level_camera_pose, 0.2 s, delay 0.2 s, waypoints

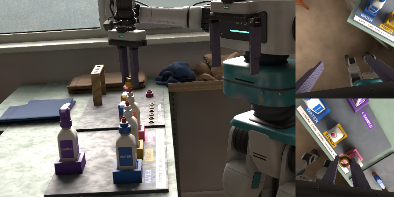R -80 372 1536, 1 100 1, -72 0 69, 33. L 209 277 1241, 0 100 0, -57 0 82, 128. Base. Camera 610, -2 27 96, 100 6 0
R480593634501600501428500569033 L552569560500600500443500582128 B500500500

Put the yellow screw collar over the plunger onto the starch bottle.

R478595618500600500414500552023
